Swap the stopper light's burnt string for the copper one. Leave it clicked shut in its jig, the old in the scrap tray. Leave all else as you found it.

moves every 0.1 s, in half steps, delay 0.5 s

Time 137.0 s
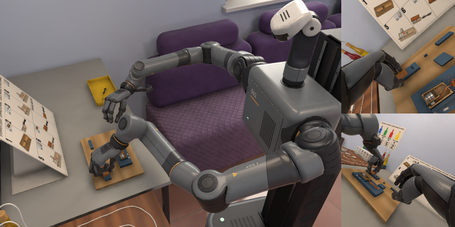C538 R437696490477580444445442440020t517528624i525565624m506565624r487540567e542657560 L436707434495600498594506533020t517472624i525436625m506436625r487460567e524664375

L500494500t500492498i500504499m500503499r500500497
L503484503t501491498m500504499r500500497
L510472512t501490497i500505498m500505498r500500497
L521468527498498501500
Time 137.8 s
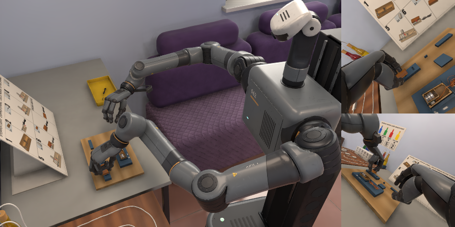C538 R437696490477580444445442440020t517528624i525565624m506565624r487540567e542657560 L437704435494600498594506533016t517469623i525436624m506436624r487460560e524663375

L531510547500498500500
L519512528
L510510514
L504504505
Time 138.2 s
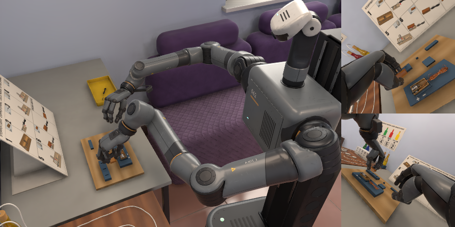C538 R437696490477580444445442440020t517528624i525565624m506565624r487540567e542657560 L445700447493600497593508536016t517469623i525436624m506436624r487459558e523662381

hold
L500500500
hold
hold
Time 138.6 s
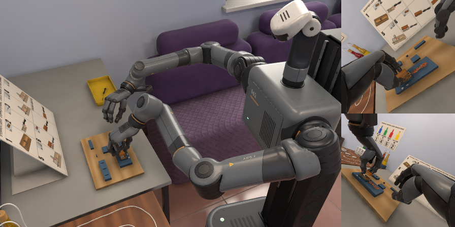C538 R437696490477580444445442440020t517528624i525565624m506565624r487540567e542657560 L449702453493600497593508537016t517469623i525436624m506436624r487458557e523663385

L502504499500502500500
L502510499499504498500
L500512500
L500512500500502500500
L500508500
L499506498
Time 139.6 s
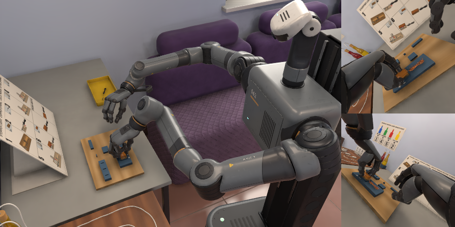C538 R437696490477580444445442440020t517528624i525565624m506565624r487540567e542657560 L450705454494600497593507535016t517469623i525436624m506436624r487458557e523664385

Lt500501500i500499500m500499500r500501500
Lt500501500i500499500m500499500r500501501
Lt500502500i500498500m500498500
Lt500502500i500497500m500497500
Lt500502500
Lt500502500i500499500
Lt500502500i500501500
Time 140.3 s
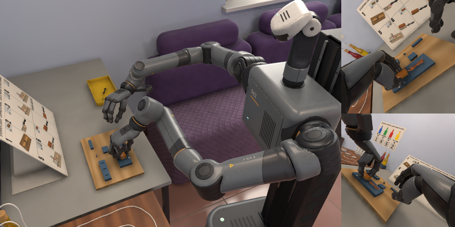C538 R437696490477580444445442440020t517528624i525565624m506565624r487540567e542658560 L450705454494600497593507535019t517470623i525435624m506435624r487458557e523664385

L500498500t500501500
L500496500
L502484501t500501500r500500502
L507474504i500499500m500499500r500501505
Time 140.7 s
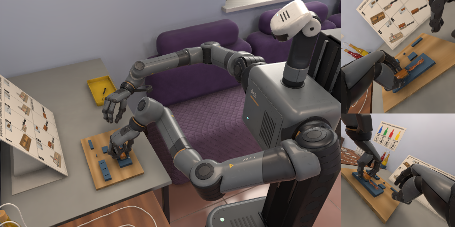C538 R437696490477580444445442440020t517528624i525565624m506565624r487540567e542658560 L450705454494600497593507535024t517473623i525433624m506432624r487458557e524664385

L517476509501496498500t500502500i500498500r500501505
L525484515501494498500r500501505
L523498514501494498500r500501504
L515510508r500500503
L507514502r500500502
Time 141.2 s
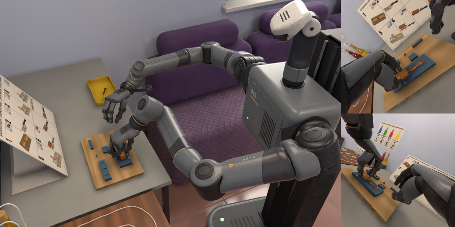C538 R437696490477580444445442440020t517528624i525565624m506565624r487540567e542657560 L450702454493600497593507535024t516474623i525433624m506432624r487459560e523664385

L502514499
L500516500i500499501r500500501
L500520500
L500522500m500499501
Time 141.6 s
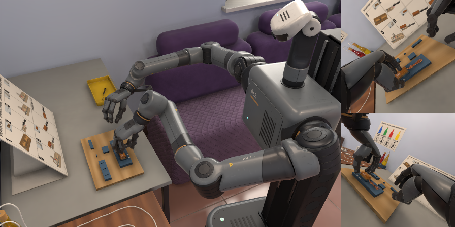C538 R437696490477580444445442440020t517528624i525565624m506565624r487540567e542658560 L455701457495600498592505539027t516475623i525432624m506431624r487460565e523664386

L500524500
Li500498501
hold
Li500497501
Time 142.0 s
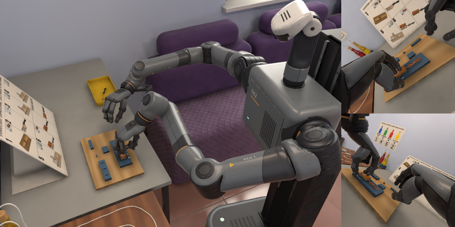C538 R437695490477580444445442440020t517528624i525565624m506565624r487540567e542657560 L455702457494600498592507539026t516475623i525432624m506432624r487460567e524665387

Lm500498502
Li500497502
L499518498e499498498
L500512500i500496502e499496498
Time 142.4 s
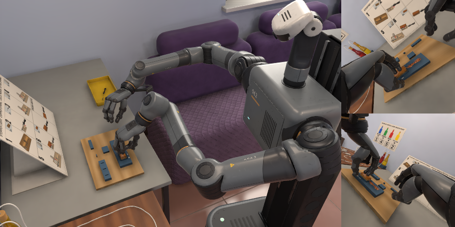C538 R437695490477580444445442440020t517528624i525565624m506565624r487540567e542658560 L455702457493600498592508539026t516475623i525433624m506432624r487460567e524665386

L499504498i500496501m500498501e498496501
L499494498
L498486499
L500480500i500500499m500501499
L502486501i500502499
Li500502499
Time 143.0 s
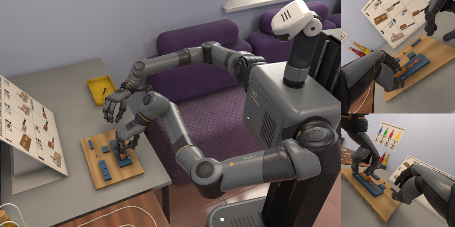C538 R437696490477580444445442440020t517528624i525565624m506565624r487540567e542657560 L455702457494600498592506538027t516475623i525432626m506431625r487460567e523664386

hold
hold
Rt500494500i501506500m500506500 L501496496499502504500t500506501i501494500m500494500
Rt500489500i501512500m500512500 L503492491498504509500t500512500i501489500m500488500
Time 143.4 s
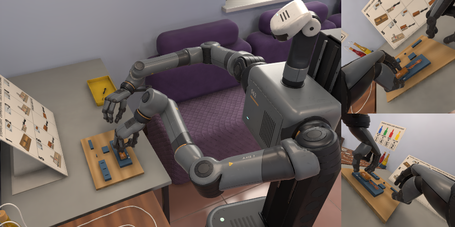C538 R437696490477580444445442440020t517528624i525565624m506565624r487540567e542657560 L455699457495600498592505538028t516475623i526430625m506431625r487460567e523663386

R501498502t500484500i501516500m500516500 L507486481495508518500t500516500i501484500m500484500
R502496508t500484500i501515500m500516500 L509482474493512525500t500513500
R505490515i501510500 L512478471492514530500
R506488521 L512478471492512530500
R506484525 L512478469492512530500e507490446
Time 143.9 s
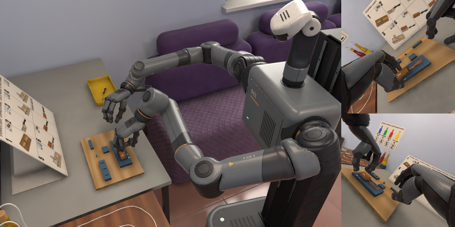C538 R437696490477580444445442440031t517523624i526571624m506570624r487540567e542657560 L455698456492600497593508537038t516480624i526425625m506425625r487460567e523663385

R506484527 L512478469492514530500
R506484527 L512478469490514530500
R506484525e513510502 L514480469490514530500
R504488520 L515478468492514528500
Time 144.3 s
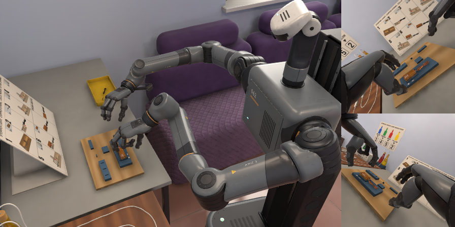C538 R437694492477580444445442440060t517509624i527585624m506585624r487540567e542657561 L457694451474596494592527529062t516492624i527414625m506414625r487460567e524664377

R502494514 L517476466495512525500
L524472461496508516500
L530470460497504509500e517480453
L526474467e514484464
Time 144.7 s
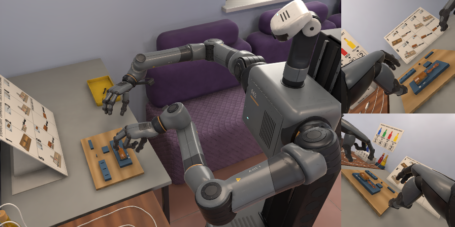C538 R439691498477580444445442440062t517507624i527586624m506586624r487540567e545655562 L459689444452588492586548517063t516493624i527414625m506414625r487460567e526662365

L518482478e510492478
L509492489
hold
hold
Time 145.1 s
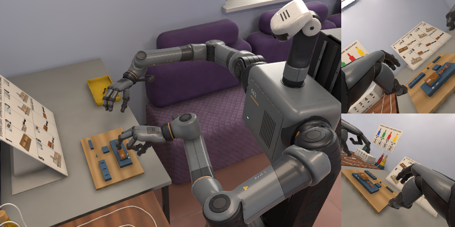C538 R439689500477580444445442440062t517507624i527586624m506586624r487540567e547656562 L463683437439579493579561509063t516493624i527414625m506414625r487460567e530660354

L500500500
hold
hold
hold
